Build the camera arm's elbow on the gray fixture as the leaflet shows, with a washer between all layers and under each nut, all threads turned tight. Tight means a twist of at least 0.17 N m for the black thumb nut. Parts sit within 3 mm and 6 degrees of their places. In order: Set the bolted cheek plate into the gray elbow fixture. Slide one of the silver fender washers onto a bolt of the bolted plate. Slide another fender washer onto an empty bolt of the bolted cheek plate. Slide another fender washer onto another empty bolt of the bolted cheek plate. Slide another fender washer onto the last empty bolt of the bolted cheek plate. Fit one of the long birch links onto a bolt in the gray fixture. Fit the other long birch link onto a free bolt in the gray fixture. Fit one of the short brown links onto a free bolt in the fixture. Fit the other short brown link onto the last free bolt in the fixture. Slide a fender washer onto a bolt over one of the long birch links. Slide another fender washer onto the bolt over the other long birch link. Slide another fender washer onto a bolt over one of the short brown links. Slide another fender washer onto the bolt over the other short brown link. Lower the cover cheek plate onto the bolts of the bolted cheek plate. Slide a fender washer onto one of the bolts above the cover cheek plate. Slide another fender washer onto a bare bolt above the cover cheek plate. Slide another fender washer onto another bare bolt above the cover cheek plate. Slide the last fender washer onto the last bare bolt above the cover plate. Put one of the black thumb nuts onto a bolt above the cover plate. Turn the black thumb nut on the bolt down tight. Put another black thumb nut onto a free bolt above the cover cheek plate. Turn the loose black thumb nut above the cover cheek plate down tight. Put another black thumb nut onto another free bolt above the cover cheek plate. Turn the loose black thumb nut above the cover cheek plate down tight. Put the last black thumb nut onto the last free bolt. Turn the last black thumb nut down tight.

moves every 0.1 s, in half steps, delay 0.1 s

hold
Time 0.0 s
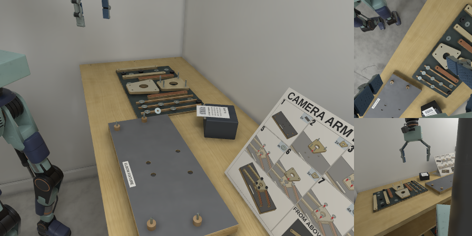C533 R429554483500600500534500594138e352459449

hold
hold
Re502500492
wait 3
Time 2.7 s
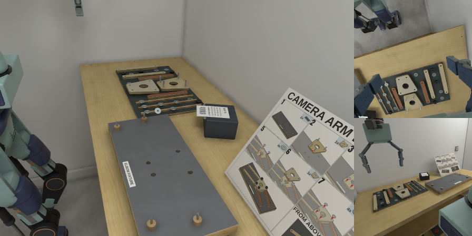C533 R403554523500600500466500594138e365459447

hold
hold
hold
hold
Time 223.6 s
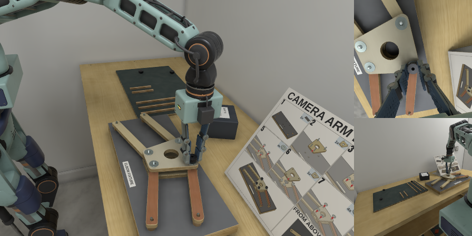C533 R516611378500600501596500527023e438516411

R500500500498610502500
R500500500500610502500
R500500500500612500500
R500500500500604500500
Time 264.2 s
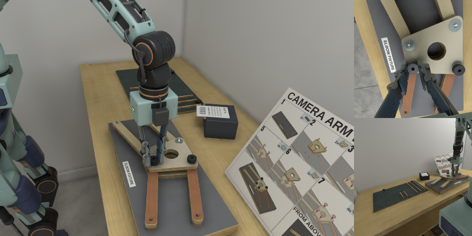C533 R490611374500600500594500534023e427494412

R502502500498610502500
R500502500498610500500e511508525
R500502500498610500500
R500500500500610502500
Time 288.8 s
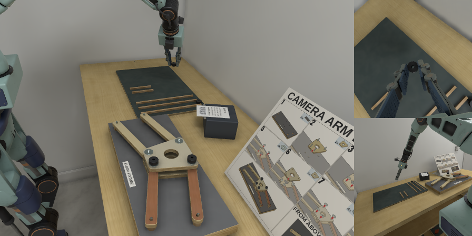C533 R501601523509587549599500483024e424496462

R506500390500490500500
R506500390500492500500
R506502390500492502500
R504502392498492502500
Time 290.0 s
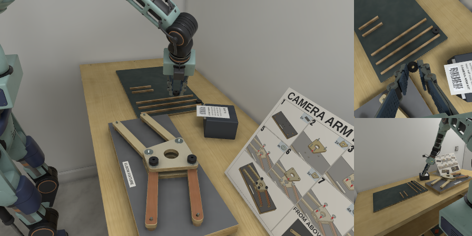C533 R504602451499586550600500503024e430497426

R506500390500492500500
R506502390498492500500
R506502390498492500500
R506502392500492500500
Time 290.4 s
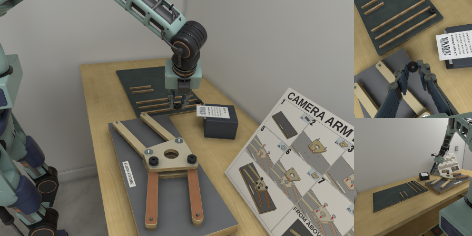C533 R505602427495587550600500510024e433503415

R504506396500492500500
R503514408500492500500
R503522442
R503526476
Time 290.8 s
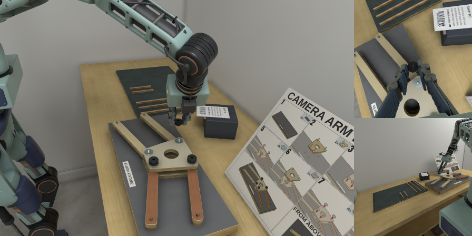C533 R506603405492586550599500516024e435515404

R502518496
R500508500
R500502500
hold
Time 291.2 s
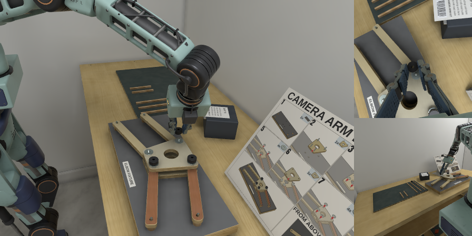C533 R506607402492587549599500517024e436519402

hold
R502504492
R503508482
R503510480
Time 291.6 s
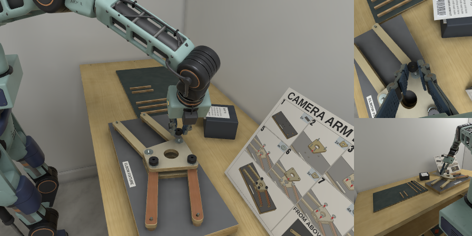C533 R507607401492587549599500517024e436520401

R503508484
R502508492
R500506496
R500508500
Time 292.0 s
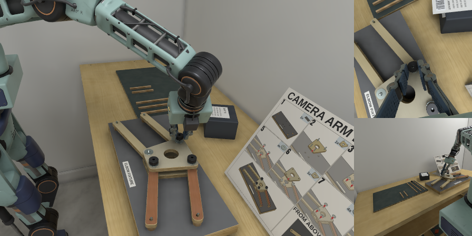C533 R507609398492587549599500517024e437524399

R500506500
R500508500
hold
hold
R498506500500516500500
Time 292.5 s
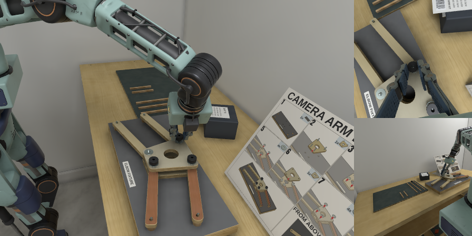C533 R507609398492587549599500517024e437524399

R498504500500532500500
R496504500500538500500
R496504500500538500500
R498504502498538502500
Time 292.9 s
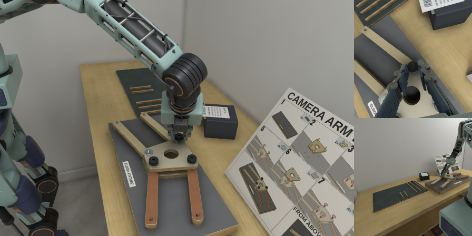C533 R507609398503586550600500494024e434515399

R498504502498538502500
R498504502500538502500
R498504502500538502500
R498504502500538502500
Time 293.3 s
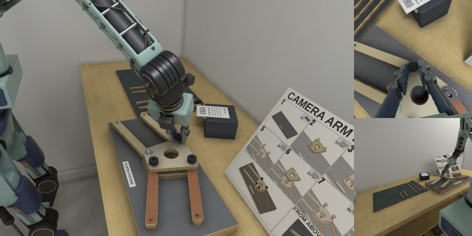C533 R506609398518586547594500466024e429504401

R498504502500538502500
R498504504500538502500
R498504504500538502500
R498504504500538502500
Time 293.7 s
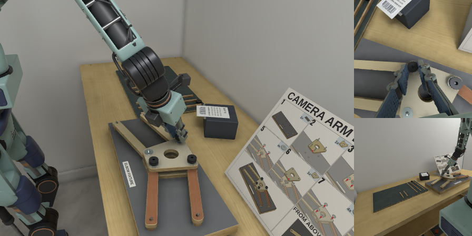C533 R505609398531586540580499440024e425496404

R498504504500538502500
R500504504500538502500
R500504504500538502500
R500504504500538502500
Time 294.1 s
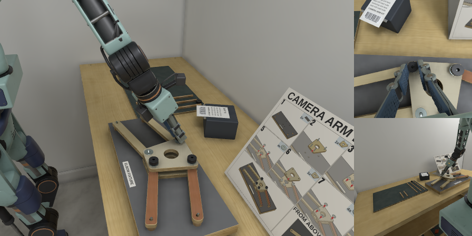C533 R505609398541586529559499419024e421489408

R500504504500538502500
R500504504500538502500
R500504504502538502500
R500504504502538502500
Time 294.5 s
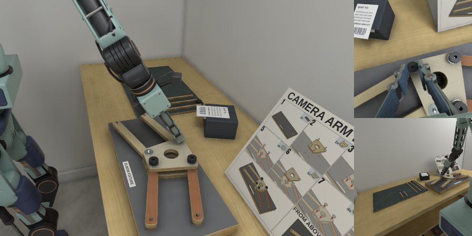C533 R505609399548586516533499406024e419485413

R500504504500534502500
R500504504502522502500
hold
hold
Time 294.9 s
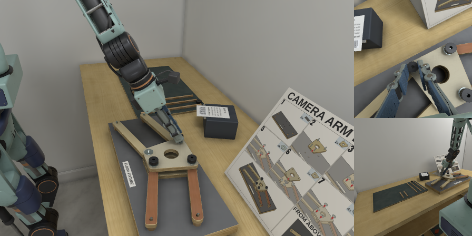C533 R504609400550586506513500401024e417482418

R500504502500500502510
R500504502500500502506
R502502500502498500500
hold
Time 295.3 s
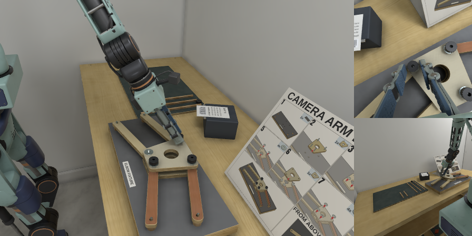C533 R504610400549587506513499401032e418483419

R502500500500498502500
R504500504497494512500
R506502502495490522500
R506502500493486526500
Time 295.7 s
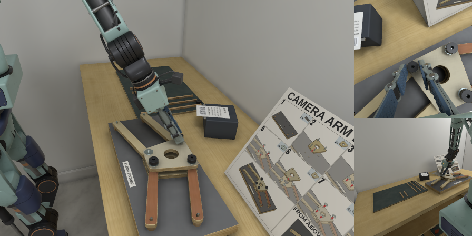C533 R505610400545589507516500401030e419484422

R502502500492486528500
R502500500492488528500
R504500500490486527500
R504502500493486526500
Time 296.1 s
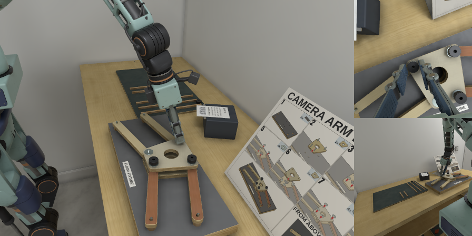C533 R506610400525597506526499404030e426491432

R504502500493486526500
R504500498493488526500
R504500500493480524500
R502502500493448516500
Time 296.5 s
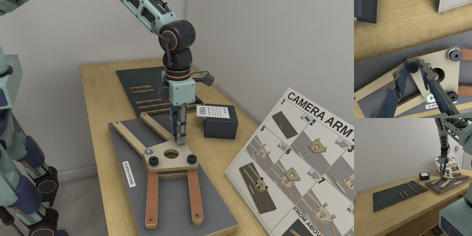C533 R507610400505600501537500407030e433500436

R500502500498414506500
R500500500502398500500
R500498498502392498500
R502498500502392498500
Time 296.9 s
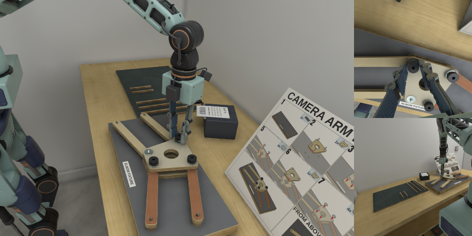C533 R507610400499600500585501447030e435503433

R502500502500392498500
R500500500500394498500
R500500500500394500500
R500500500502394500500
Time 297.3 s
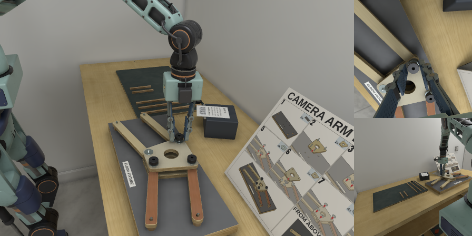C533 R507610400500600500597500525030e433500427

R500500500502394500500
R500498500500394500500
R500500500500394500500
R500500500500392500500
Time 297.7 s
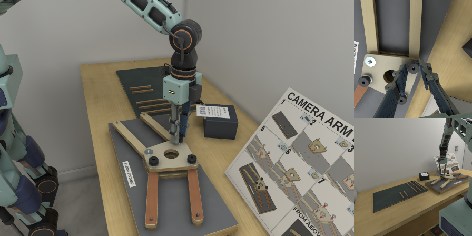C533 R507610400500600500549500587030e432499421

R500500500502392500500
R500500500502394500500
R500500500500394498500
R500500500500394498500
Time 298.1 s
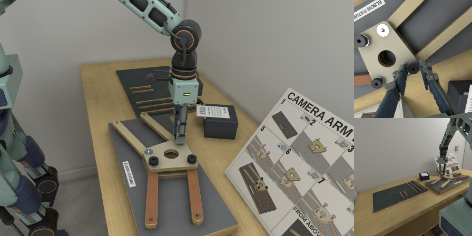C533 R507610400500600500471500596030e431499415

R500498500500394500500
R500500500500394500500
R500500500500394500500
R500500500500394500500
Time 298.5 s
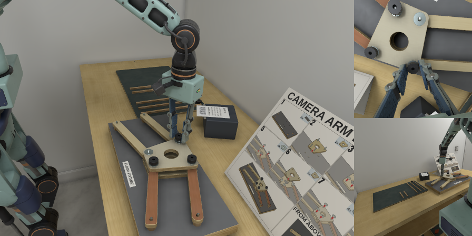C533 R507610400500600500411500546030e429500409

R500500500502394500500
R500502500502392500500
R500500500500394500500
R500500500500394498500
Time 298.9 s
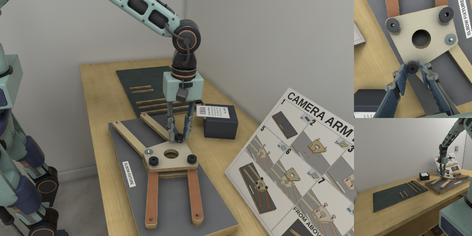C533 R507610400500600500405500468030e428501403

R500500500500408498486
R500500500500484500500
R500500500500566502500
R500500500500606502500
